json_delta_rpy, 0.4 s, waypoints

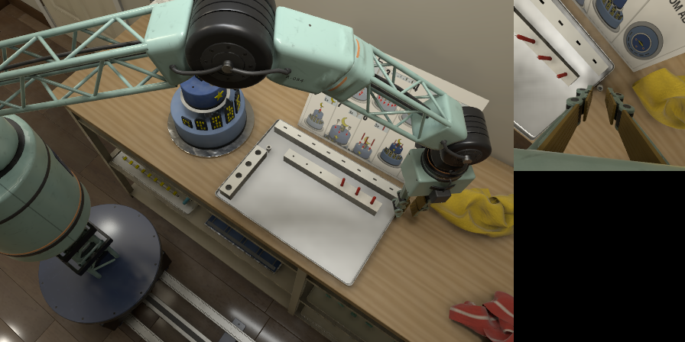R 568 -879 61, 0 0 -100, 64 -77 0, 30. Base. Camera 18 -824 1044, 37 30 -88, 58 -81 -3

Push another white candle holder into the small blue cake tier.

{"arm": {"position": {"x": 0.1, "y": -0.3, "z": -17.2}, "rotation": {"roll": -0.2, "pitch": -0.1, "yaw": 0.0}}, "base": {"forward": 0.0, "left": 0.2, "turn_left": 0.0}}
